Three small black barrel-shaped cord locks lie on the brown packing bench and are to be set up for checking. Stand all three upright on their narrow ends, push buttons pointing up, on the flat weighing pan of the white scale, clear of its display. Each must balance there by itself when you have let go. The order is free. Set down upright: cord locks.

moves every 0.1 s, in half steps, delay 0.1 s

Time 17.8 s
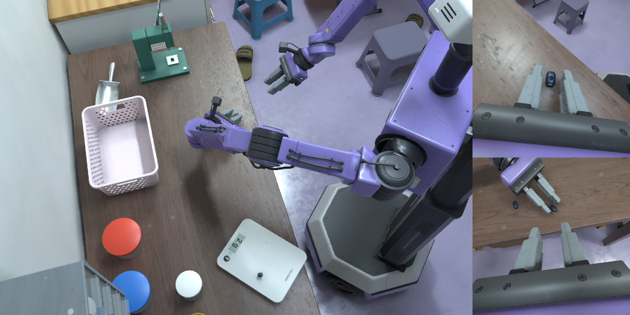C562 R511797473429568482477501597029e594688486 L485827467549557566580500441028e508743389

L502502501500500500481
hold
hold
hold
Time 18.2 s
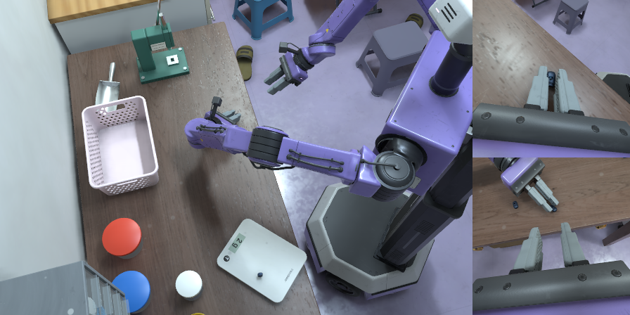C562 R512797473429568482477501597029e594688486 L485827467549557566580500440014e508743389

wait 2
L499486498498498501500
L498472493491496502500
L498460479479490502500
L499460460465484504500
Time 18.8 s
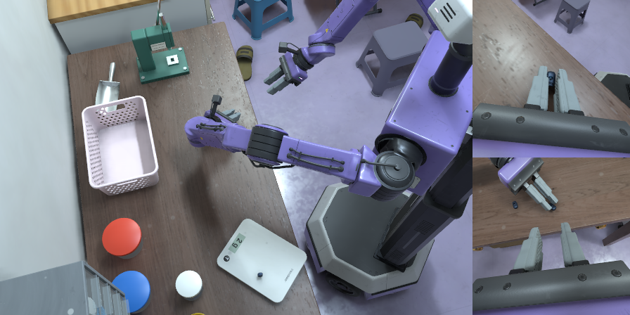C562 R511797473429568482477501597029e594688486 L485824467548559566581499442014e508740388

L502462432452478507500
L500468408446474507500
L501472384441472508500e549376510
L503476365439472507500
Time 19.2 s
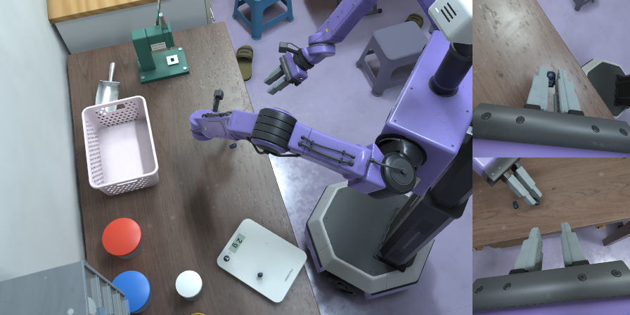C562 R511797473429568482477501597029e594688487 L485818455537577553589488455014e511721387

L507480352439472507500
L510484342439472507500
L515488338441474508500
L518490336441474508500
